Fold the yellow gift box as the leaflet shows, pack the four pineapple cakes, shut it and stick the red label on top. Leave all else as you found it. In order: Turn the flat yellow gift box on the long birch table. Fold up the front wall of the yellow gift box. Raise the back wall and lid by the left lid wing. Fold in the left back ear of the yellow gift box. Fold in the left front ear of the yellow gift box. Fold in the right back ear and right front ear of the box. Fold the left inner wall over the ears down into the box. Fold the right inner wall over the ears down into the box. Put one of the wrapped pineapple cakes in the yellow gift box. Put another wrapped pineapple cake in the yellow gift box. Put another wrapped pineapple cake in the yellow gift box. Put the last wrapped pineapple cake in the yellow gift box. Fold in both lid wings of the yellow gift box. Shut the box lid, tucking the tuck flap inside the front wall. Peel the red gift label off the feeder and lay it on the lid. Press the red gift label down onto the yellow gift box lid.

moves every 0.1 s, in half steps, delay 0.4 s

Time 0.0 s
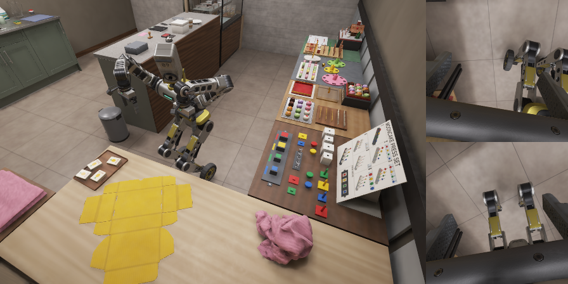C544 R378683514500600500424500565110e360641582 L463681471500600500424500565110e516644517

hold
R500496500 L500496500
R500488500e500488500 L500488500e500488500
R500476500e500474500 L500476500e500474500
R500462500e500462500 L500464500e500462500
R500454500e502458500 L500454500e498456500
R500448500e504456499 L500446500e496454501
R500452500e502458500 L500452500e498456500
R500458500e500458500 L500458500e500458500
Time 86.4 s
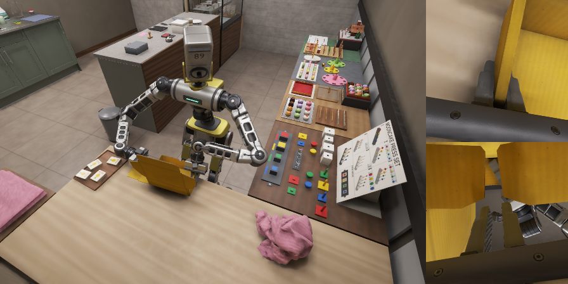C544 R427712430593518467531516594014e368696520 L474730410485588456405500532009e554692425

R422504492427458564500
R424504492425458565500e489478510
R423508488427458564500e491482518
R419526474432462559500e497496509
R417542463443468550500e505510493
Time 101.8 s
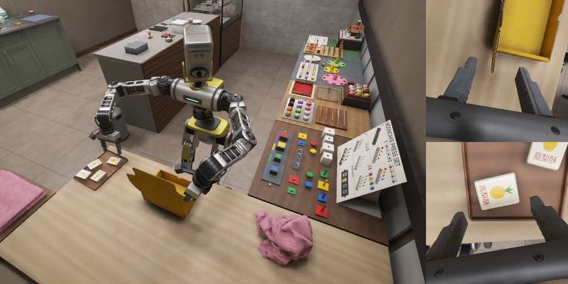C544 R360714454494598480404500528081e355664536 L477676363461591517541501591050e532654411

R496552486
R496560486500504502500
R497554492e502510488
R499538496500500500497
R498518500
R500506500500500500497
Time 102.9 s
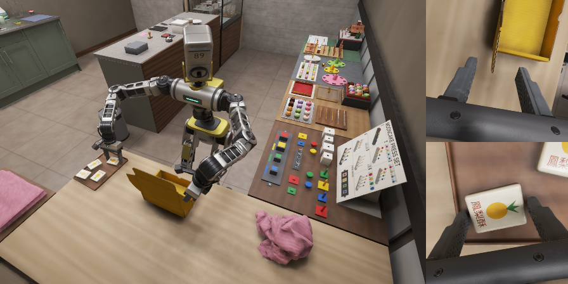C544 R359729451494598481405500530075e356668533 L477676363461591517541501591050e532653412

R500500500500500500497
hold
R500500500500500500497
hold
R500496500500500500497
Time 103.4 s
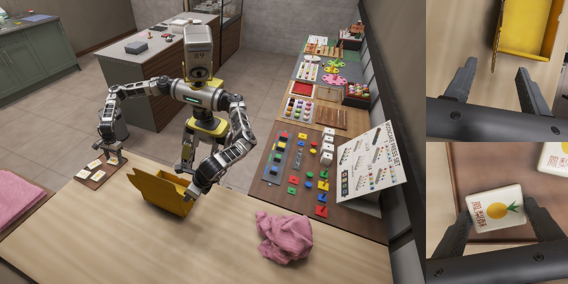C544 R359729451494598481405500530069e356668533 L477676363461591517541501591050e532653411

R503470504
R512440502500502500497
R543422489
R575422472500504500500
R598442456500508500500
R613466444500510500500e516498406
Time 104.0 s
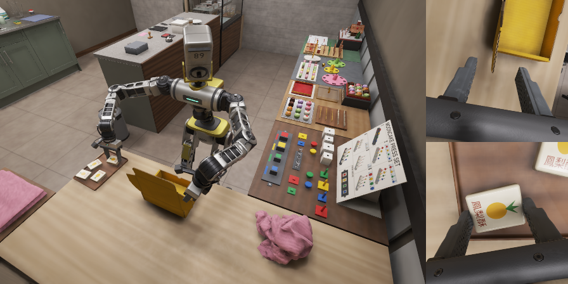C544 R360724451493598481405500530064e355667534 L477676363461591517541501591050e532654411

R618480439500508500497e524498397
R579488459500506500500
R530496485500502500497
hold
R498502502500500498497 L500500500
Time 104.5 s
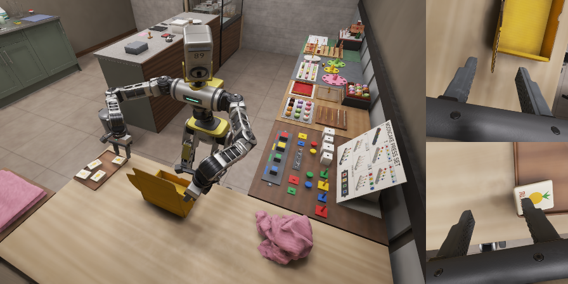C544 R383709441492598481407499536058e357665520 L477676363461591517541501591050e532653411

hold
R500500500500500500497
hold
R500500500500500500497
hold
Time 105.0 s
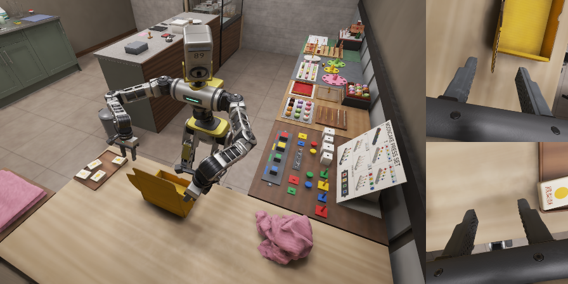C544 R390708438492598481407500538052e360665511 L477676363461591517541501591050e532653412

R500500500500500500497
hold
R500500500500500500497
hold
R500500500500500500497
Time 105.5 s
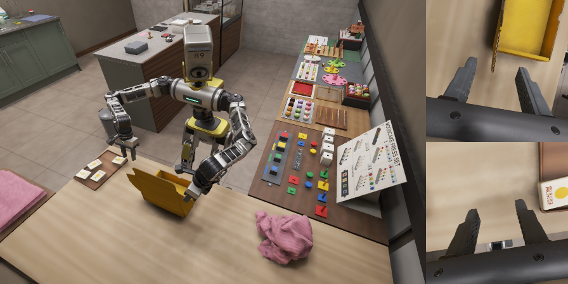C544 R390708438492598481407500538046e359665511 L477676363461591517541501591050e532653411

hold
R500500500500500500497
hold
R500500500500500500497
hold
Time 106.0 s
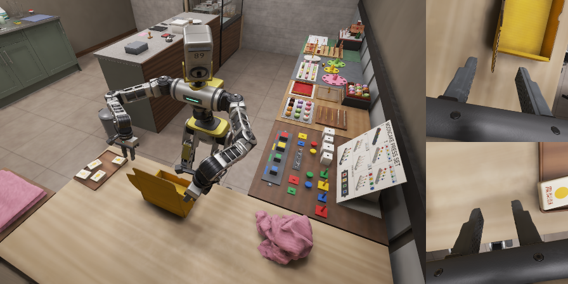C544 R390708438492598481407500538037e359665511 L477676363461591517541501591050e532653411

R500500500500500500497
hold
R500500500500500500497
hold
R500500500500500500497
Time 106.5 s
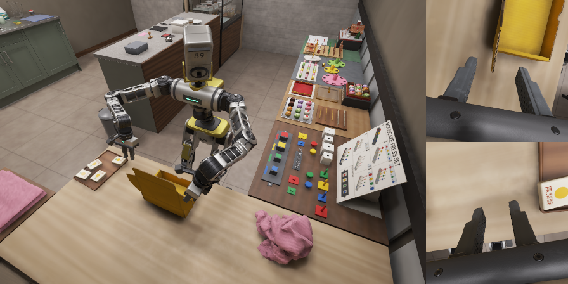C544 R390708438492598481407500538028e359665511 L477676363461591517541501591050e532653411

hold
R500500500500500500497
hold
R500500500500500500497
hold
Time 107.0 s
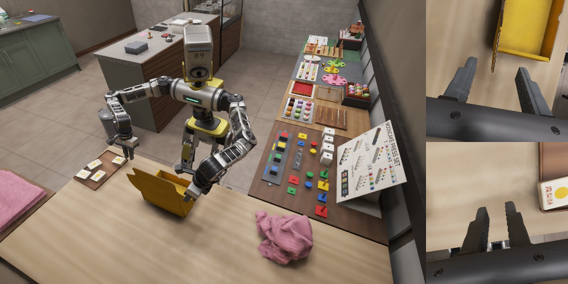C544 R390708438492598481407500538022e359665511 L477676363461591517541501591050e532653411

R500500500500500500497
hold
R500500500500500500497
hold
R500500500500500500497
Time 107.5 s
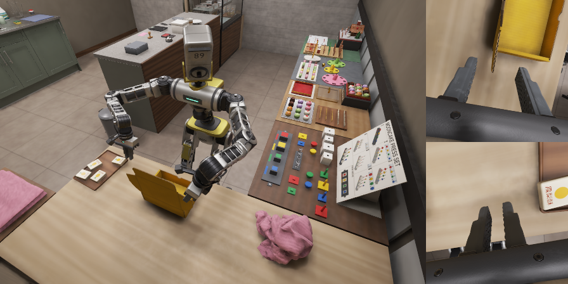C544 R390708438492598481407500538013e359665511 L477676363461591517541501591050e532653411

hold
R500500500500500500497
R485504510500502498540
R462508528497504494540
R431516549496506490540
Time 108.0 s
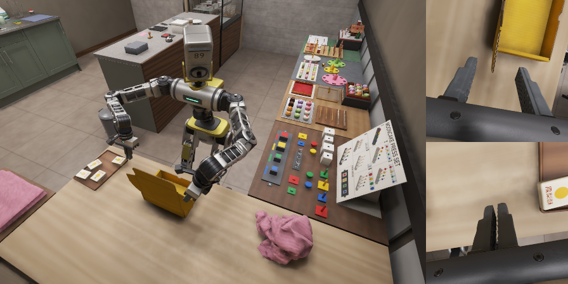C544 R390708438492598481407500538004e359665511 L477676363461591517541501591050e532653411

R405520566494508487540
R403520568494508487539
R426516554496508490500
R454510532499504494500
R482504511
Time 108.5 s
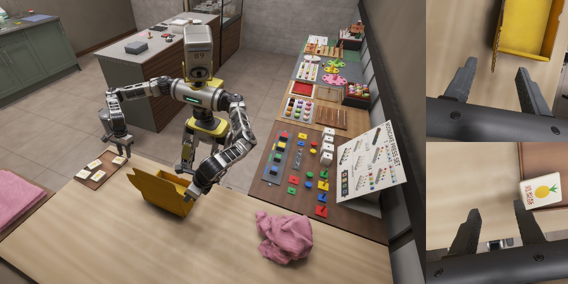C544 R382710443495598480408504540042e357665520 L477676363461591517541501591050e532653411

hold
R502500500
hold
R502508498
R502522489
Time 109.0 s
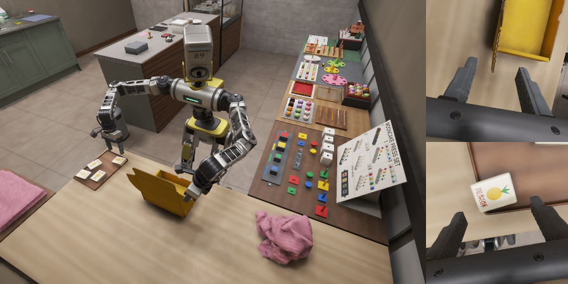C544 R365714455502597477411512544081e355665539 L477676363461591517541501591050e532653411

R503540483
R505556479
R504558485
R503546491e501508494
R500528498498500500497
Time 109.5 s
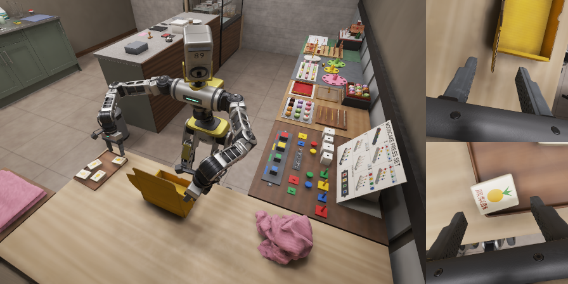C544 R366717454502597477411512544081e355665538 L477676363461591517541501591050e532653411

hold
R500502500500500500497
R502500500500500500497
R500500500500500500497
R500500500500500500497
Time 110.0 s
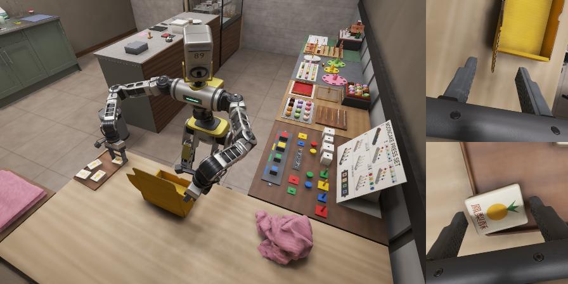C544 R367728451502597477411512544080e356669535 L477676363461591517541501591050e532653411

R500500500500500500497
R500500500500500500497
R500500500500500500497
R500500500500500500497
R500500500500500500497
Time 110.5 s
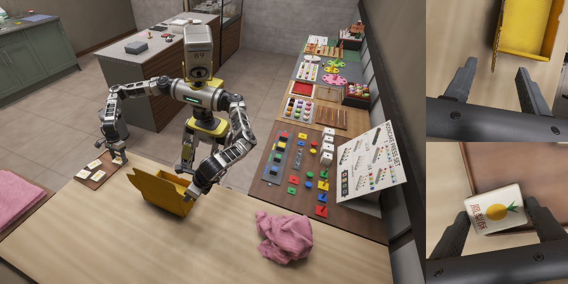C544 R367728451502597477411512544071e356669535 L477676363461591517541501591050e532653412

hold
R502484502500500500497
R505456503
R522430497500500502497
R552418484501500504500
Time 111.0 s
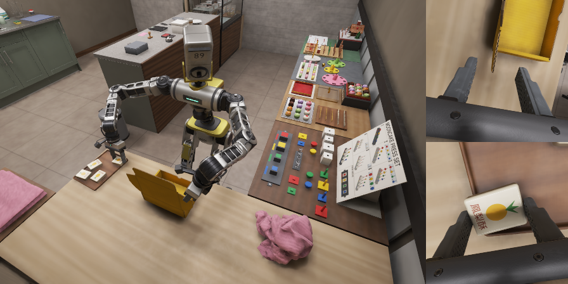C544 R367728451502597477411512544066e356669535 L477676363461591517541501591050e532653411

R582430467503498506497
R602454451505496507500
R611474444506496509500e522494385
R612480442504498510500
R612482438503498508500
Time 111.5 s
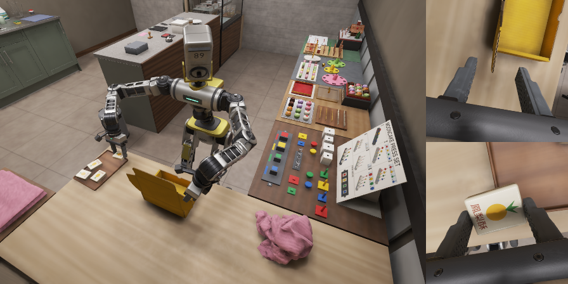C544 R374713449500597477411510544065e355666533 L477676363461591517541501591050e532653411

R608488430503498506500
R603494423
R601500419500500502500
R598502416e588490405
R595502412
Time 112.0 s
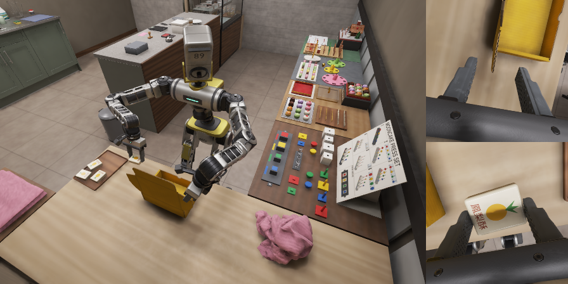C544 R403707433493598481409501542065e362665504 L477676363461591517541501591050e532654411

R595502410
R595504412
R590504415
R582504420
R576504427
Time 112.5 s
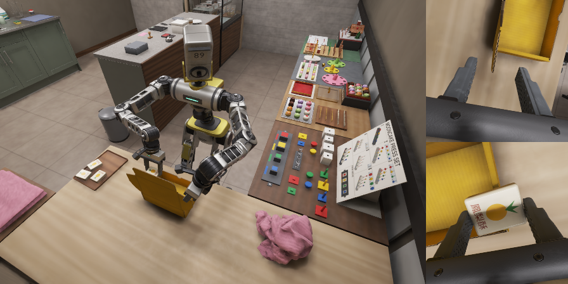C544 R427707413491598482409499542065e384663477 L477676363461591517541501591050e532653411

R561502440
R545500454
R522500474
hold
hold
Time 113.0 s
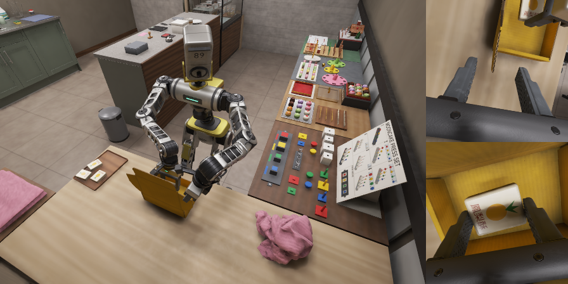C544 R452708391491598482409499542065e417661463 L477676363461591517541501591050e532653411

hold
L500500500
R497500505 L497500505 B502500503
R496500511500502500500e476498500 L493500509500502500500 B505500508
R494500515e468498501 L492500513 B507500513
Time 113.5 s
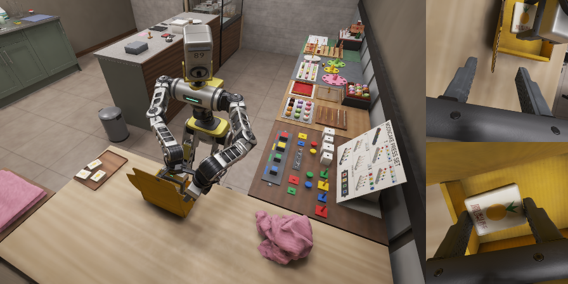C544 R456708386491598481409500542065e430658461 L477676363461591517541501591050e532653412

R493500517500502500500 L492502515500504500500 B509500516
R491500522500504500500 L489500518500504500500 B510500518
R487500520500506500500 L483500519500504500500 B510500517
R482500517 L480500515500506500500 B509500514
R482500513500504500500 L479500509500506500500 B506500510
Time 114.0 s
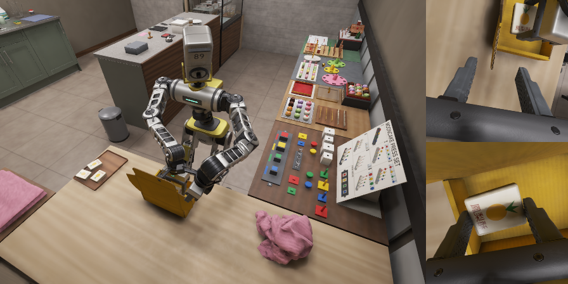C544 R458708386492598481408500540065e426658459 L479676363461591516540501592050e534654411

R481500509500506500500 L477500506
R483500507 L478500503500504500500
R485498504500504500500 L480498501500504500500
R488500502 L488500500
hold
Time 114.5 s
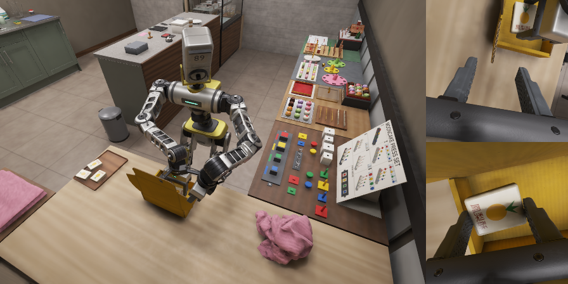C544 R459708385492598481408500540065e419660452 L480677363461591516539501592050e538656410

R498500500 L498500500
hold
hold
hold
R499520496500500500497
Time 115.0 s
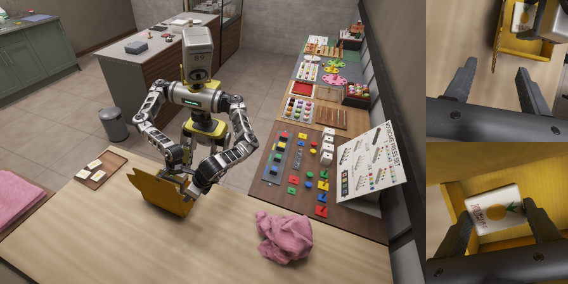C544 R456708386491598481409500542065e415660452 L476677363461591517541501591050e534655409

R499546494
R500572490
R500582488
R499570492500500500497
R497550496
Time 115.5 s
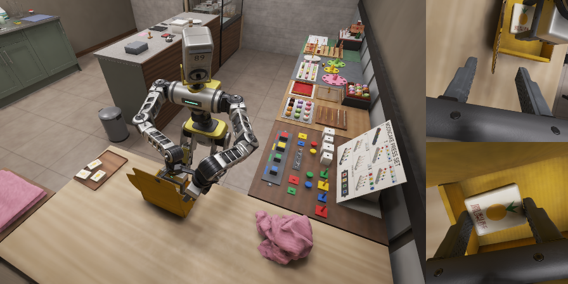C544 R456711386491598481409500542065e415661452 L476676363461591517541501591050e534655409

R500530500
R500516500500500500513
R500506500
hold
hold
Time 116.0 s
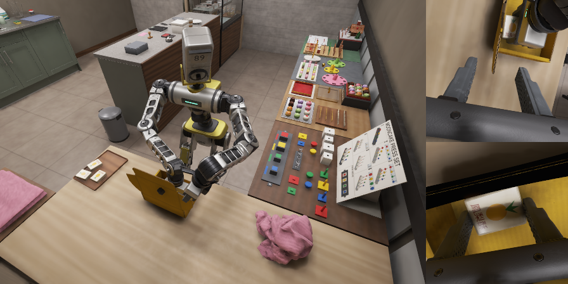C544 R456728384491598481409500542065e419670453 L476676363461591517541501591050e534655409

R500496500
R503470504
R501438508
R493408517e465452497
R476396530e446450503
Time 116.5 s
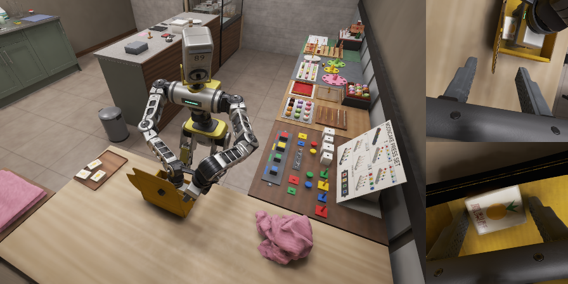C544 R456729384491598481409500542078e419671453 L476676363461591517541501591050e534655409

R440422546e411466516
R408458559500500500500
R389486568
R385496569
R385500569
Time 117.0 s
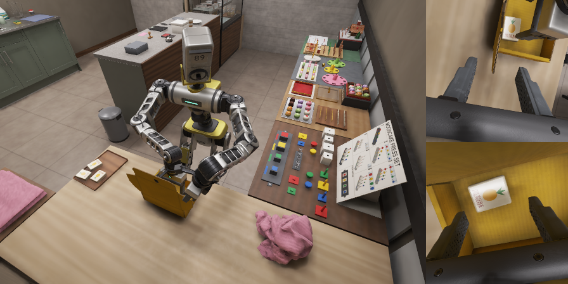C544 R453709389491598481409500542078e412663453 L476676363461591517541501591050e534655409

R383502569e399502577
R383502567502498500500
R383504565502492500504
R381506555502474500500
R381510543502454500500
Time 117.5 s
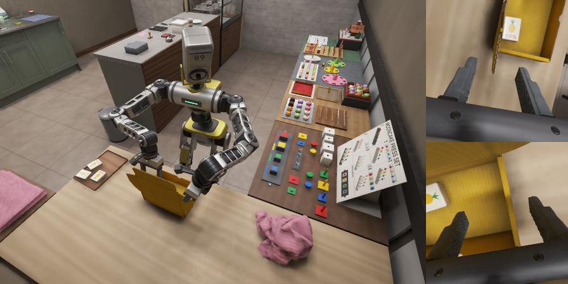C544 R424706406491598480409500542078e382663466 L476676363461591517541501591050e534655409

R387512528500436502500
R394516519500426502500
R397514512500420500500
R399516512500420500500e485494543
R401516512500420502500
